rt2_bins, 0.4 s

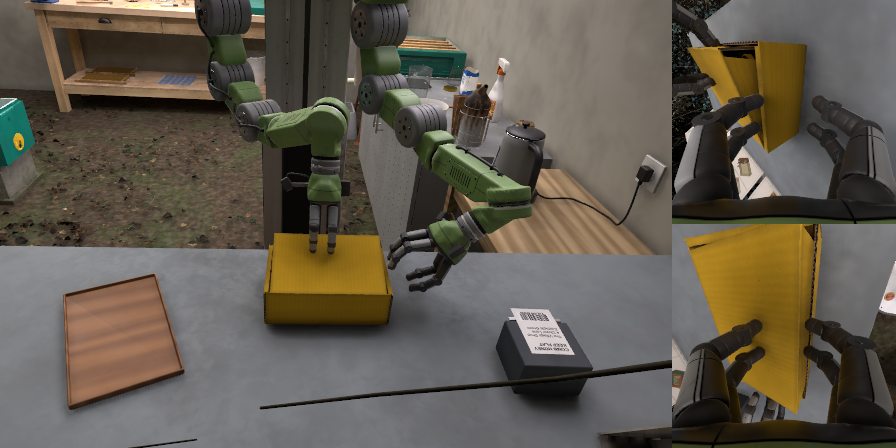R 529 115 108, 32 3 -95, -94 -10 -32, 46, tips 19 -31 146, 18 31 147, -18 32 147, -18 -32 147. L 558 291 76, 9 -73 -68, -7 67 -74, 53, tips 18 38 147, 18 -30 146, -18 -37 147, -18 38 147. Base. Camera 1342 165 674, -84 -2 -54, -7 100 6

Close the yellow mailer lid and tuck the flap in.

0 125 128 119 123 176 127 155 128 127 129 128 130 128 128 130 128 128 127 127 125 146 151 133 132 126 135 128 128 128 128 123 128 128 128 128 128 128 128 128 128 128
